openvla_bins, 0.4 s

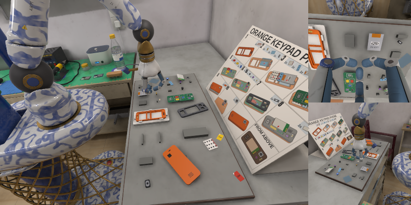R -10 -52 696, 11 77 63, 41 -61 68, 13, tips 0 -15 132, 13 7 132, -12 7 132. Base. Camera 453, -12 -77 -63

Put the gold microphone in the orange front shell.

138 129 154 129 135 134 25 128 128 128 128 128 128 128 128 128 128 128 128
